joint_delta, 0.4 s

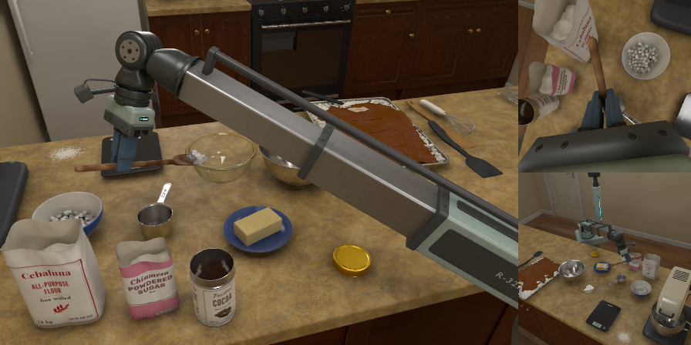R joints -8 111 196 231 19 -102 120, 927 190 225, 10 33 -94, 96 -29 0, 11. Camera 356 668 682, 40 -72 -57, -87 -49 1

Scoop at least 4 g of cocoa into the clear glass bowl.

R559487507506502493445489
